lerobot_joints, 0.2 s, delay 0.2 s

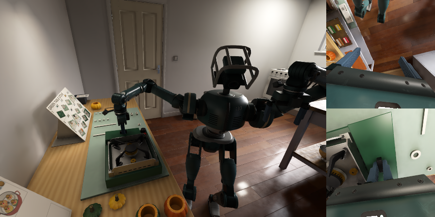R joints 52 118 -54 100 -72 89 47, 240 -589 119, -1 2 -100, -87 -50 -1, 13. L joints 155 42 -110 106 142 -102 62, 309 171 327, 0 0 -100, 0 100 0, 110. Torso joints 313. Base. Camera 932 -230 618, -90 -15 -42, -18 98 2
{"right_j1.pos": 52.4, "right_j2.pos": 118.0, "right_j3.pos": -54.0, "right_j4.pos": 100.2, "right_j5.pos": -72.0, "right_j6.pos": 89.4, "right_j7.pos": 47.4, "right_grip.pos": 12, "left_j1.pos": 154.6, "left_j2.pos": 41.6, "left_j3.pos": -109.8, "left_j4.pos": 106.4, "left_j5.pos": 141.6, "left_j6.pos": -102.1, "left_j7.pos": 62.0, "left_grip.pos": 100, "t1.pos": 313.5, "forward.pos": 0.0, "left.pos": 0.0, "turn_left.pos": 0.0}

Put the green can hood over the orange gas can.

{"right_j1.pos": 51.6, "right_j2.pos": 117.0, "right_j3.pos": -54.1, "right_j4.pos": 99.3, "right_j5.pos": -71.7, "right_j6.pos": 90.2, "right_j7.pos": 47.4, "right_grip.pos": 0, "left_j1.pos": 154.6, "left_j2.pos": 41.7, "left_j3.pos": -109.8, "left_j4.pos": 106.4, "left_j5.pos": 141.6, "left_j6.pos": -102.1, "left_j7.pos": 62.0, "left_grip.pos": 100, "t1.pos": 313.5, "forward.pos": -0.1, "left.pos": -0.2, "turn_left.pos": 0.0}
